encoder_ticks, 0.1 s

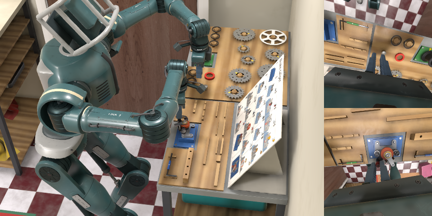R joints 96 13 -93 103 -84 87 -99, 377 22 87, 0 0 -100, 14 -99 0, 13. L joints 92 55 -84 111 -86 97 -124, 426 233 112, -1 0 -100, 1 100 0, 13. Torso joints 361. Base. Camera 630 -1411 1428, -16 73 -67, 98 17 -5
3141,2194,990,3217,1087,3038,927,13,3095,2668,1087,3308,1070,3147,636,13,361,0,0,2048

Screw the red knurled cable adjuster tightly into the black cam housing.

3146,2194,984,3218,1089,3031,1171,7,3095,2668,1087,3307,1070,3147,636,13,361,0,0,2048
